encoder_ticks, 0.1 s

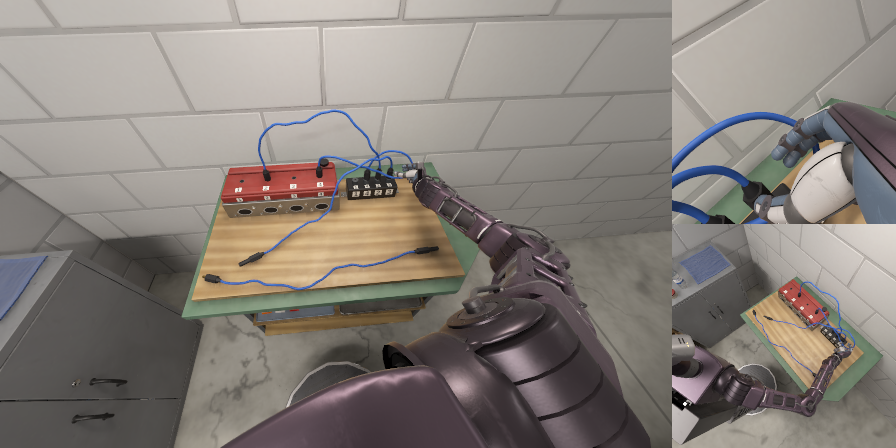R joints 17 59 -26 73 -1 -21 149, 578 -501 145, 87 28 -40, 27 -96 -8, 32, tips 13 18 105, 20 61 105, 6 63 105, -9 34 55, -18 33 50. Torso joints 791. Base. Head -25 52. Camera 118 -35 645, 55 -26 -79, -43 -90 0
2241,2722,1755,2880,2035,1812,3749,32,13,18,105,20,61,105,6,63,105,-9,34,55,-18,33,50,791,0,0,2048,1759,2643

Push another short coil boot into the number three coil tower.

2236,2728,1757,2886,2038,1811,3750,32,13,18,105,20,61,105,6,63,106,-9,33,56,-18,33,49,791,0,0,2048,1760,2643
